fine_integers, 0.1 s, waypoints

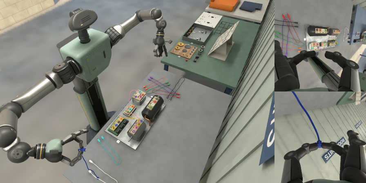R 515 -521 519, 63 66 -40, -48 74 47, 6, tips 0 -14 128, 23 79 145, 0 10 130, -23 78 145. L 424 328 415, 23 -52 -83, -7 -85 51, 22, tips 0 21 129, 23 -103 129, 0 -19 130, -23 -100 132. Base. Camera 905 -640 1247, -38 54 -75, 84 55 -4
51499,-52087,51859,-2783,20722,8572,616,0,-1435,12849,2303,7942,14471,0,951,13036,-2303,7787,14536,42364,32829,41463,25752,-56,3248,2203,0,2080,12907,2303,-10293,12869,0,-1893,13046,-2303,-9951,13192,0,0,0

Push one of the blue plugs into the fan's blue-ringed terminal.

51613,-52060,53470,-2541,20597,8732,0,0,-152,12036,2303,7906,14488,0,-1046,11706,-2303,7777,14543,42422,32852,41433,25749,-50,3237,2307,0,2093,12913,2303,-10236,12899,0,-1849,13059,-2303,-10323,12829,-16,63,0
